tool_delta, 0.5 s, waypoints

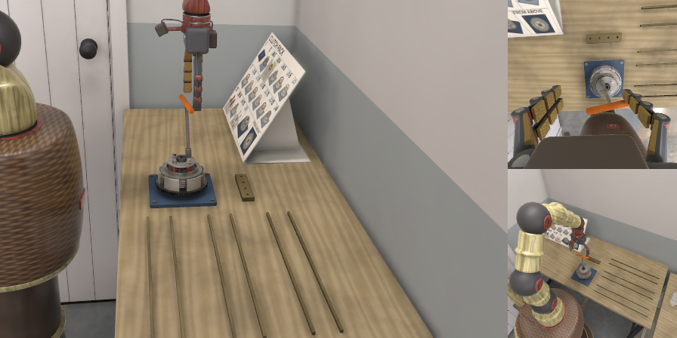R -114 492 1382, -1 100 1, 17 1 -99, 113. Base. Camera 1544, 3 44 90, 100 -6 0

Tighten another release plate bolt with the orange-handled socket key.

R497527501499500495500 B500500500
